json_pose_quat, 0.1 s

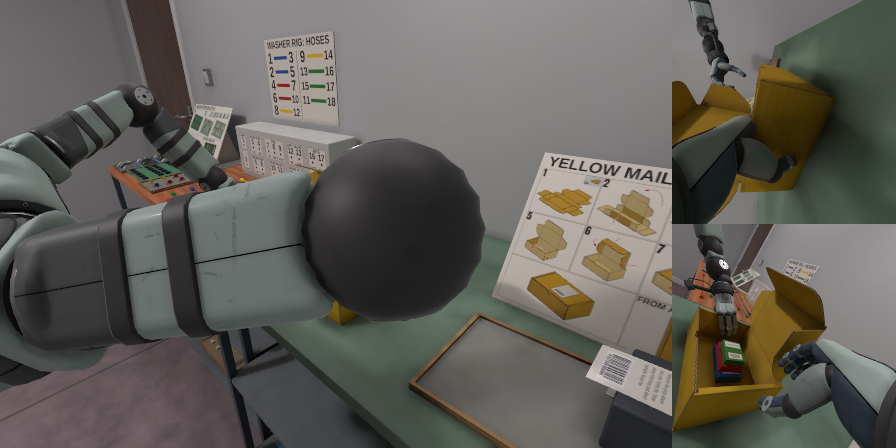R 531 -152 990, 5 46 -89, 66 65 38, 45, tips 13 10 104, 18 68 105, 3 68 105, -11 67 102. L 535 120 877, 43 -18 -88, -2 98 -21, 3, tips 10 -35 102, 17 -49 105, 3 -50 105, -11 -52 103. Base. Camera 109 -563 1317, 57 71 -41, 76 -65 -6
{"right": {"position": [0.531, -0.152, 0.990], "rotation": [0.060, -0.346, -0.907, -0.232], "gripper": 0.045, "thumb": [0.013, 0.010, 0.104], "index": [0.018, 0.068, 0.105], "middle": [0.003, 0.068, 0.105], "ring": [-0.011, 0.067, 0.102]}, "left": {"position": [0.535, 0.120, 0.877], "rotation": [0.218, -0.031, 0.970, -0.101], "gripper": 0.003, "thumb": [0.010, -0.035, 0.102], "index": [0.017, -0.049, 0.105], "middle": [0.003, -0.050, 0.105], "ring": [-0.011, -0.052, 0.103]}, "base": [0.000, 0.000, 0.000]}

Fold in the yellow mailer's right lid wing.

{"right": {"position": [0.521, -0.152, 0.983], "rotation": [0.002, -0.290, -0.935, -0.202], "gripper": 0.044, "ring": [-0.011, 0.068, 0.102]}, "left": {"position": [0.534, 0.123, 0.859], "rotation": [0.213, -0.032, 0.972, -0.094], "gripper": 0.000, "thumb": [0.019, -0.070, 0.077], "index": [0.017, -0.026, 0.092], "middle": [0.004, -0.037, 0.099], "ring": [-0.010, -0.045, 0.100]}}
